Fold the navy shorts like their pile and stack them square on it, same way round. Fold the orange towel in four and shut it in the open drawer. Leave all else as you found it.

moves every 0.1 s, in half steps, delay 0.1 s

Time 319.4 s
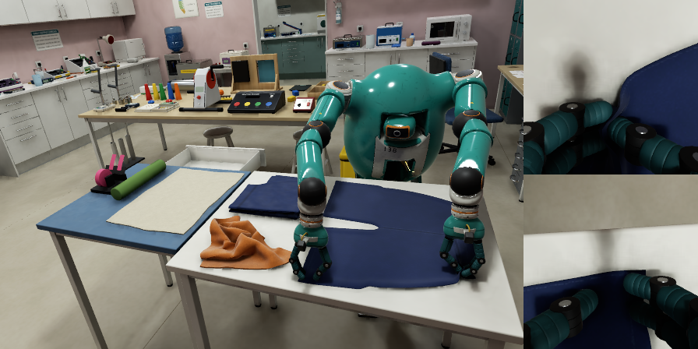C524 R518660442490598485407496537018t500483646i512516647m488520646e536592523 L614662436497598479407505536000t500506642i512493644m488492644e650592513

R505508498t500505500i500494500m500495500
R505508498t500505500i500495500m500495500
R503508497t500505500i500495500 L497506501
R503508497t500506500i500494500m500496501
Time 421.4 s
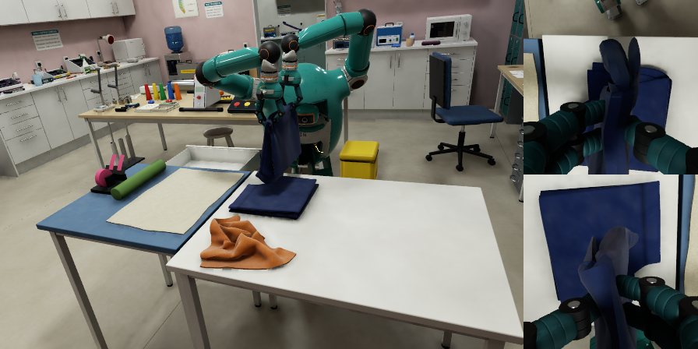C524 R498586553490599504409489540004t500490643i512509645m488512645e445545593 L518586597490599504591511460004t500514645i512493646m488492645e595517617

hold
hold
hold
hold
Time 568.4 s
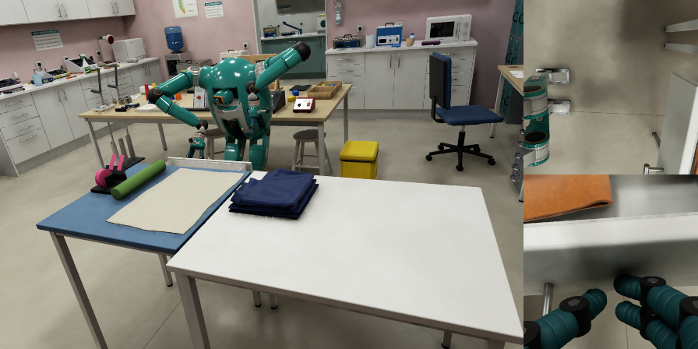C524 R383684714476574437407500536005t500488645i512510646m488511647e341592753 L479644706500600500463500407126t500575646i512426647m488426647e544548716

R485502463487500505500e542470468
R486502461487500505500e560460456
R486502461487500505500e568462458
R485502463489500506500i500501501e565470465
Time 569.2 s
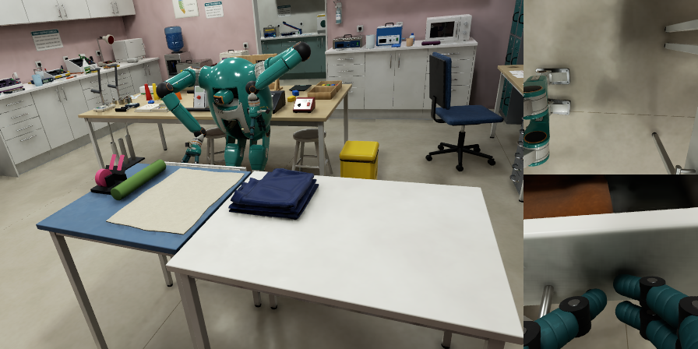C524 R378684700472562427407500536005t500488645i512510646m488511647e358583743 L480644706500600500463500407126t500575646i512426647m488426647e544548716

R489498471e498494499
R490498474e498496499
R491500476i500502501e500496500 L500500500
R492500479
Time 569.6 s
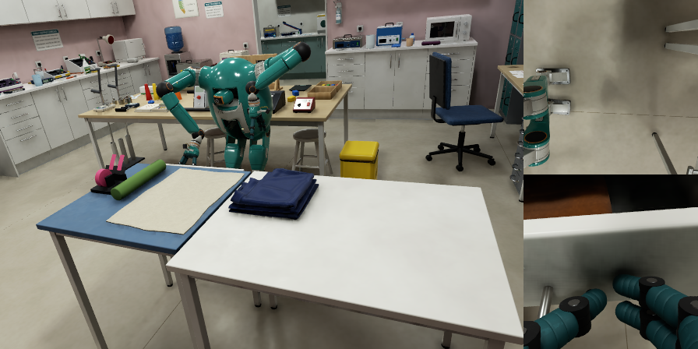C524 R375684693471561427407500536005t500488645i512510646m488511647e358582742 L480644706500600500463500407126t500575646i512426647m488426647e544548716

R494500484
R495500487i500502501
Ri500503501
hold
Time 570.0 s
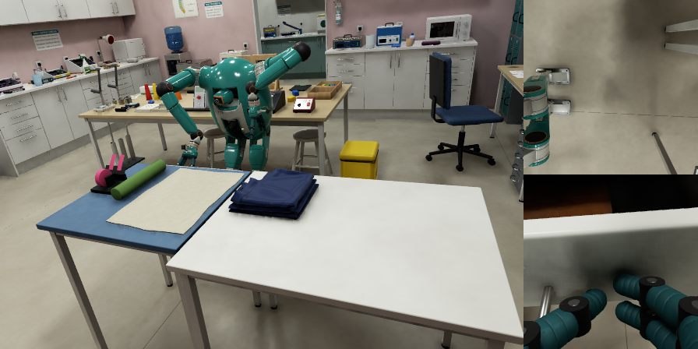C524 R374684690471561427407500536005t500488645i512510646m488511647e358582743 L480644706500600500463500407126t500575646i512426647m488426647e544548716

hold
R498500495
R495500491e489502504
R494500489e483506508
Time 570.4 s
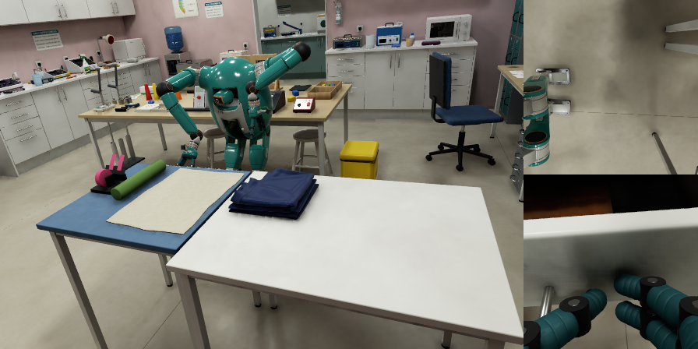C524 R374684690471561427407500536005t500488645i512511646m488511647e357583743 L480644706500600500463500407126t500575646i512426647m488426647e544548716

R494500489i500502502e483508508
R494500489
R494500489
R495500487
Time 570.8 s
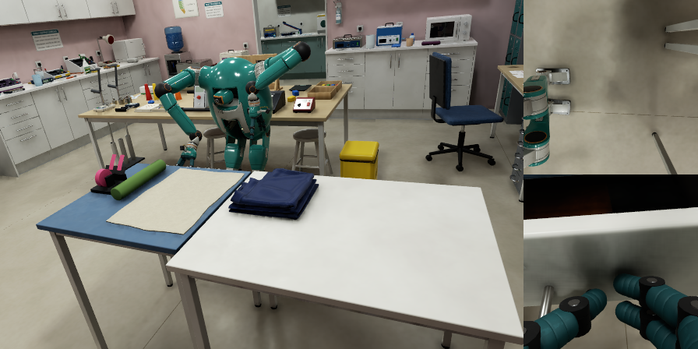C524 R373684688471561427407500536005t500488645i512510647m488511647e355584744 L480644706500600500463500407126t500575646i512426647m488426647e544548716

R495500487i500503501
R496500489
R496500489
R494500489
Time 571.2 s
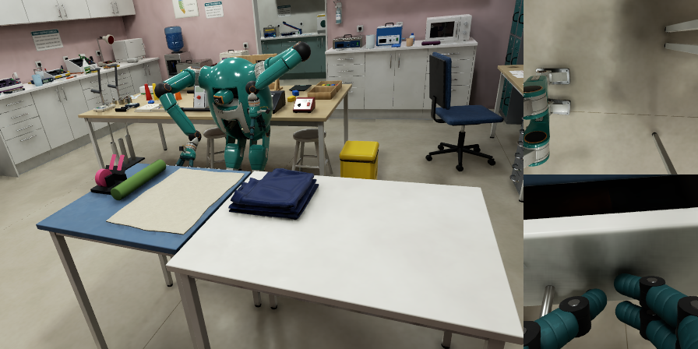C524 R373684686471561427407500536005t500488645i512511647m488511647e355584744 L480644706500600500463500407126t500575646i512426647m488426647e544548716

R494500489i500502500
R494500489
R494500489
R495500487
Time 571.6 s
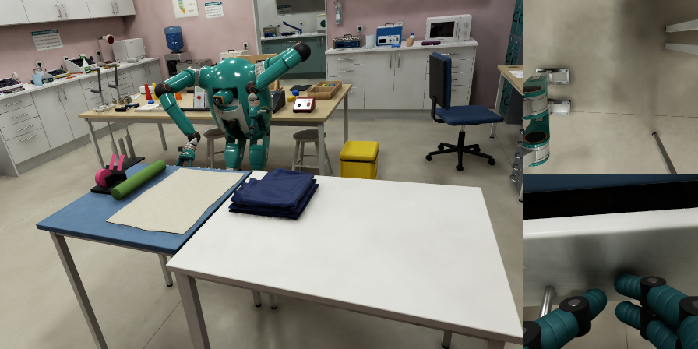C524 R372684684471561427407500536005t500488645i512511646m488511647e355584744 L480644706500600500463500407126t500575646i512426647m488426647e544548716

R495500487
R497500488
R496500489
R494500489i500502501
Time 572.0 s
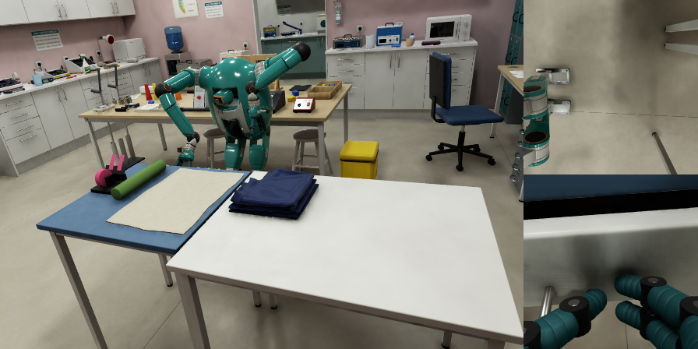C524 R371684682471561427407500536005t500488645i512511646m488511647e355584744 L480644706500600500463500407126t500575646i512426647m488426647e544548716

R495500487
R495500487
R496500489
R496500489
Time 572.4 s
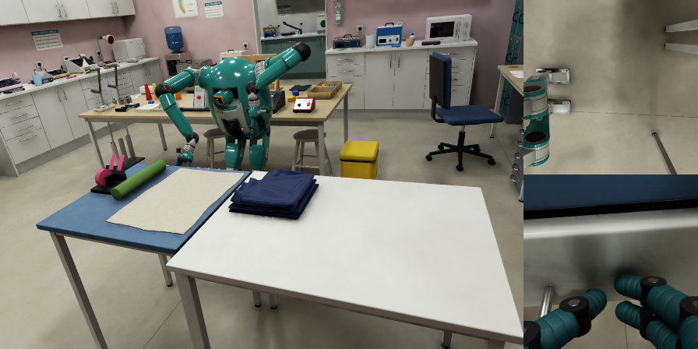C524 R370684680471561427407500537005t500488645i512511646m488511647e355584744 L480644706500600500463500407126t500575646i512426647m488426647e544548716

R495500487
R495500487
R497500488
R496500489i500502502e491506505
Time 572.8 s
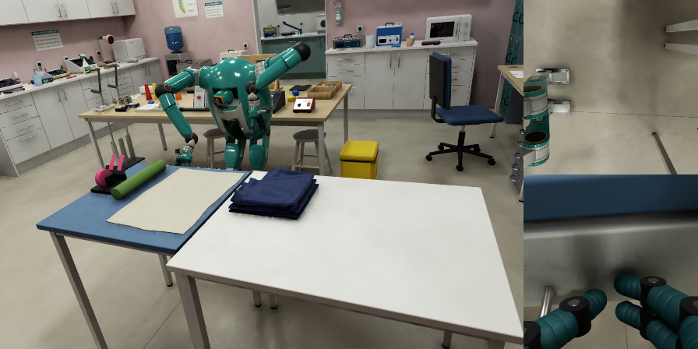C524 R369684677471561427407500537005t500488645i512511646m488511647e355585744 L480644706500600500463500407126t500575646i512426647m488426647e544548716

R496500489e483510508
R494500489
R495500487
R495500487
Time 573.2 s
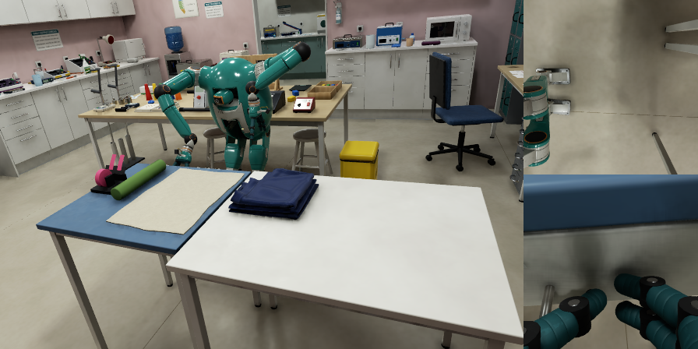C524 R369684675471561427407500537005t500488645i512511647m488511647e353586745 L479644706500600500463500407126t500575646i512426647m488426647e544548716

R494500489i500501500
R494500489
R494500489499500497500
R495500487
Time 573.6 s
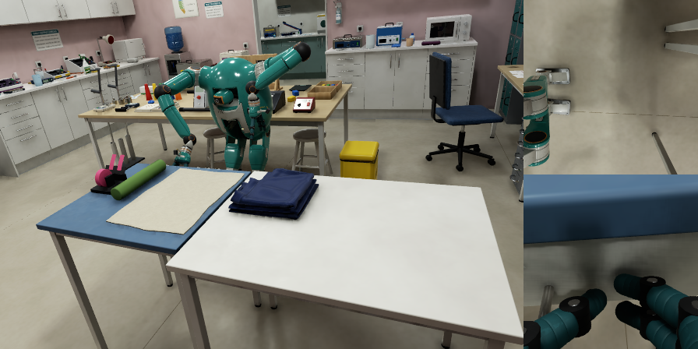C524 R368684674471562427407500537005t500488645i512511646m488511647e353587745 L480644706500600500463500407126t500575646i512426647m488426647e544548716

R495500482
R501500498500500500500
hold
hold
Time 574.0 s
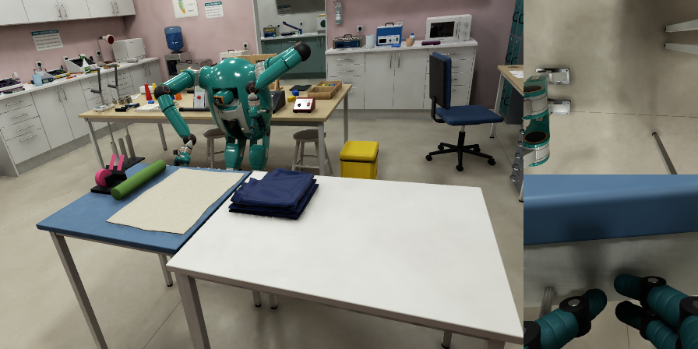C524 R368684674471562427407501537005t500488645i512511646m488511647e353587745 L480644706500600500463500407126t500575646i512426647m488426647e544548716

hold
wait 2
R503492508502498501500t500498500i500504501m500502500
R508484523504498500500t500496500i500507501m500504500
R511480540508498497500t500496500i500505500m500504500
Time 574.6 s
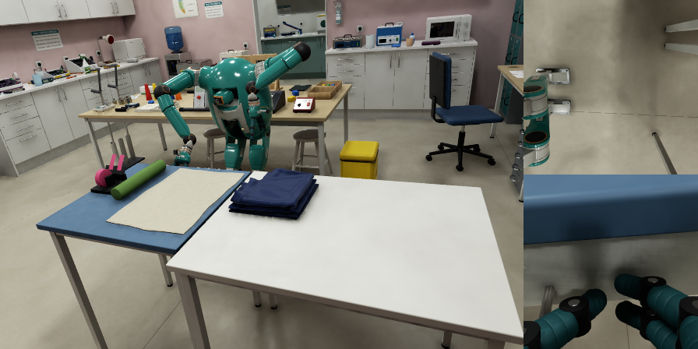C524 R368683675472562427407500536007t500487645i512513647m488511647e352585745 L480644706500600500463500407126t500575646i512426647m488426647e544548716

R513476549508500497500t500496500i500502500
R515472552510500498500t500495500i500503499m500505500e489458506
R514472554511500496500e488456508
R512472549511500496500t500493500i500506500m500507500e477468514
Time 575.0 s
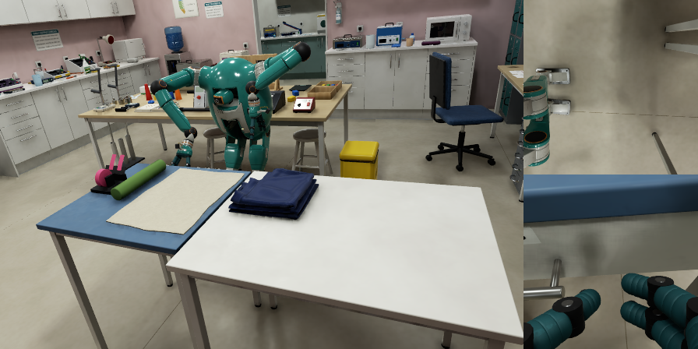C524 R371678686473567431407500536017t500482645i512517647m488516647e348576747 L479644706500600500463500407126t500575646i512426647m488426647e544548716

R508476543511500496500t500497500i500504500m500504500e470480520
R507478540509500495500t500493500i500508500m500508500e475480518
R506476537509502495500t500497500i500504500m500504500
R506480537509502495500t500492500i500508500m500508500
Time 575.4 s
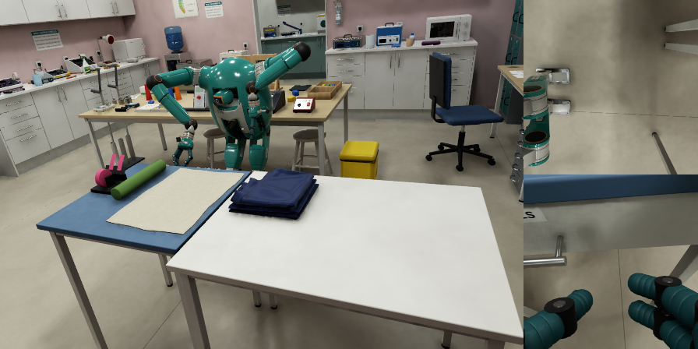C524 R373673696476573436407501536030t500476645i512523647m488523647e343571750 L479644706500600500463500407126t500575646i512426647m488426647e544548716

R505478535509502495500t500497500i500503500m500503500
R504480537509504495500t500491500i500508500m500508500
R505478535509504495500t500497500i500503500m500503500
R505478535509502495500t500491500i500509500m500509500
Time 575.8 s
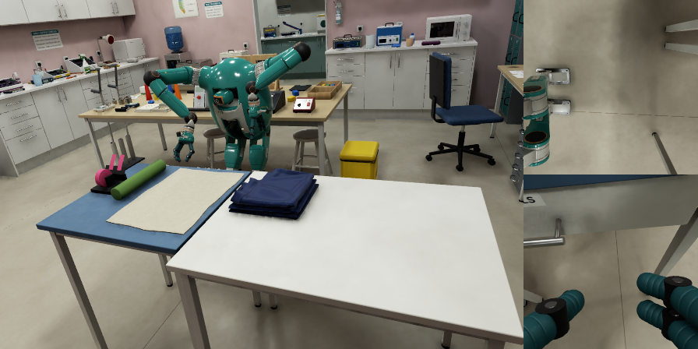C524 R374668704477578442408502539043t500469646i512529647m488529647e340565753 L479644706500600500463500407126t500575646i512426647m488426647e544548716

R505480535508502497500t500497500i500503500m500503500
R503480534508504497500t500491500i500509500m500509500e495472511
R503480534509504495500t500497500i500503500m500503500e494470513
R502480531509502495500t500491500i500510500m500510500e491474516
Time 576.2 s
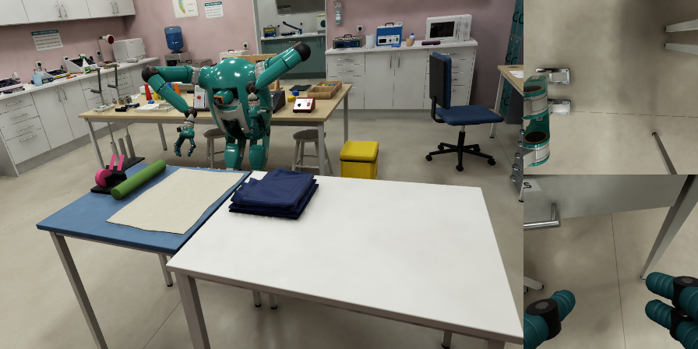C524 R374663712478582447409502541057t500462646i512536647m488536647e338559756 L479644706500600500463500407126t500575646i512426647m488426647e544548716

R502482531509502495500t500497500i500504500m500504500e488476517
R502482531507502494500t500491500i500510500m500510500e494476515
R501482529507502494500t500497500i500503500m500504500e493474517
R501484529509504495500t500491500i500509500m500509500e490480518
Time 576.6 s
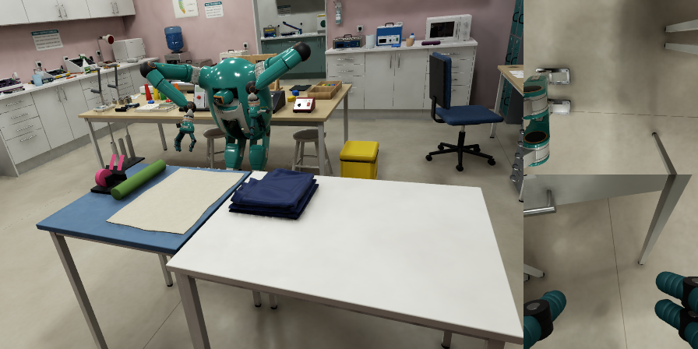C524 R375660719481586452409503542071t500455646i512544647m488544647e336554760 L479644706500600500463500407126t500575646i512426647m488426647e544549716

R500482526509504495500t500496500i500504500m500504500
R499486528509502495500t500490500i500509500m500509500
R498484525509502495500t500496500i500504500m500504500
R497486523509502495500t500491500i500509500m500509500
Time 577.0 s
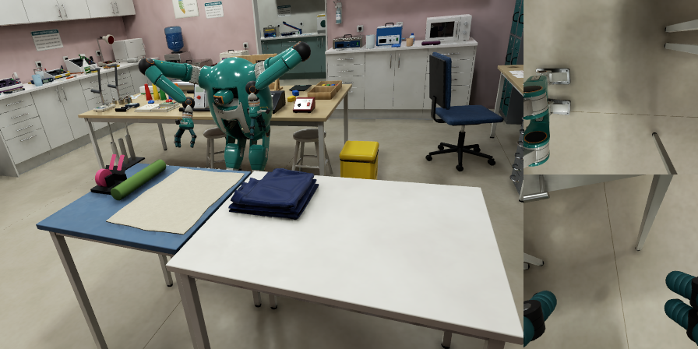C524 R375656725483589458411504544086t500448646i512551647m488551647e333550764 L480644706500600500463500407126t500575646i512426647m488426647e544548716

R497488523509502495500t500497499i500503499m500503499
R496486520509504495500t500491499i500509499m500509499
R497486518509504495500t500498500i500503500m500502500
R495488517509502495500t500491500i500510500m500509500
